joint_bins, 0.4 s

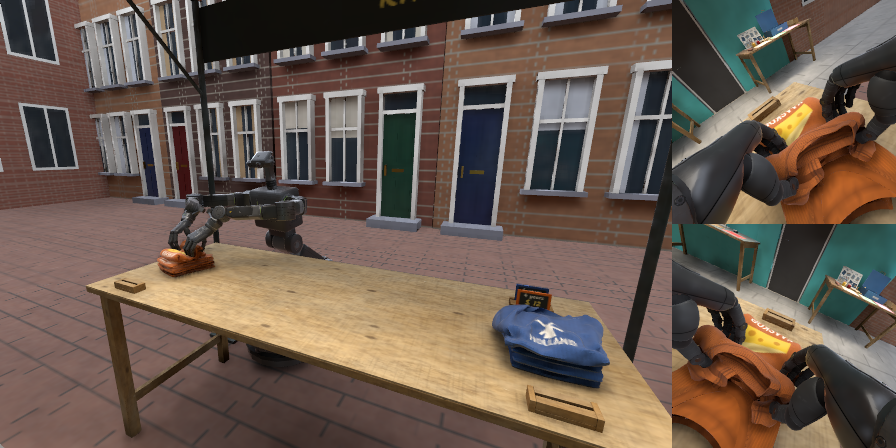R joints 100 33 -89 95 60 -60 71, 614 -49 90, 4 27 -96, 99 8 7, 38, tips 15 21 124, 21 73 125, 4 75 125, -13 72 121, -28 74 109. L joints 106 35 -97 94 68 -50 63, 618 68 91, 2 -27 -96, -98 17 -7, 38, tips 15 -21 124, 21 -73 125, 4 -75 125, -13 -73 121, -27 -75 110. Torso joints 184. Base. Camera 1349 1440 545, -79 -58 -22, -59 81 0

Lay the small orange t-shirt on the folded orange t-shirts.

128 130 128 135 124 126 133 130 128 124 128 128 132 128 128 130 128 128 132 128 128 132 128 128 131 128 135 122 127 134 133 128 132 128 128 124 128 128 125 128 128 123 128 128 124 128 128 128 128 128
